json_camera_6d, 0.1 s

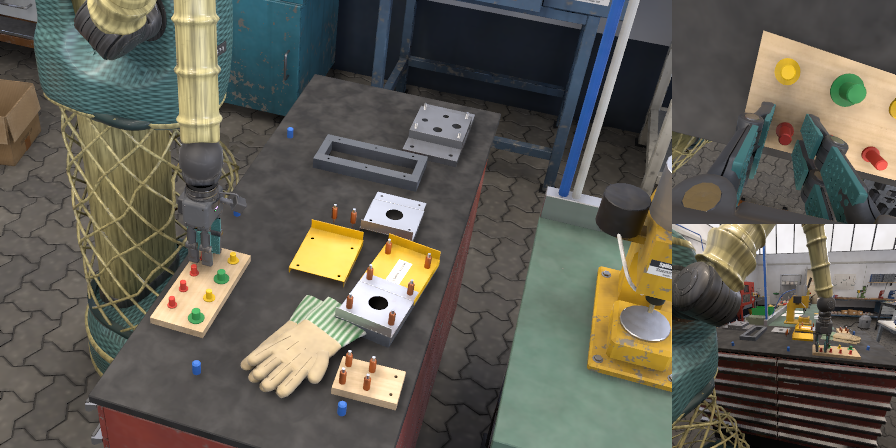R -271 54 1789, -6 78 62, -31 58 -76, 31. Base. Camera 1214, 7 -78 -62
{"arm": {"position": [-0.271, 0.054, 1.789], "rotation": [0.950, 0.237, -0.202, -0.305, 0.579, -0.756], "gripper": 0.031}, "base": [0.000, 0.000, 0.000]}

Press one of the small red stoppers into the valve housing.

{"arm": {"position": [-0.271, 0.054, 1.788], "rotation": [0.950, 0.236, -0.203, -0.305, 0.579, -0.756], "gripper": 0.000}, "base": [0.000, 0.000, 0.000]}
